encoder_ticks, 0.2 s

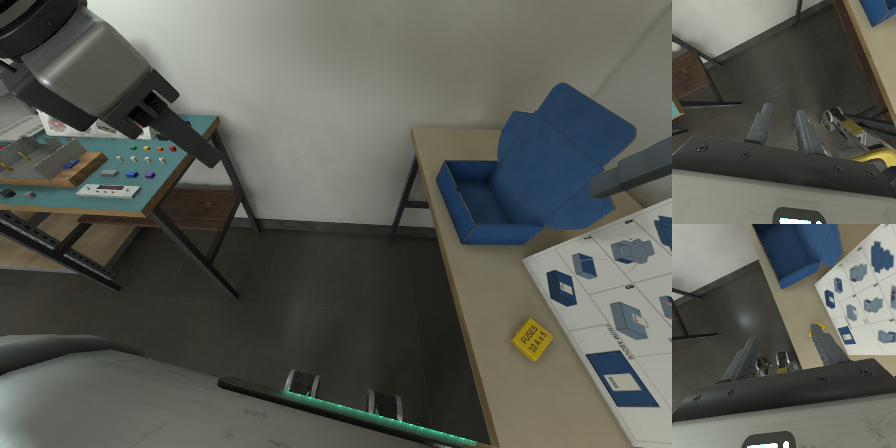R joints 113 68 -68 139 105 -105 74, 314 -236 1157, 41 -2 -91, -4 -100 1, 72. L joints 93 65 -45 141 108 -106 46, 299 210 1153, 39 -13 -91, -50 -86 -9, 33. Torso joints 426. Base. Head 12 52. Camera 114 16 1293, 61 13 -78, 20 -98 0
3336,2819,1270,3624,3243,852,2892,72,3108,2785,1535,3647,3277,838,2576,33,426,0,0,2048,2182,2635

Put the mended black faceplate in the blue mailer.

3303,2884,1271,3554,3195,854,2744,72,3108,2785,1535,3647,3276,838,2576,33,426,0,0,2048,2182,2634
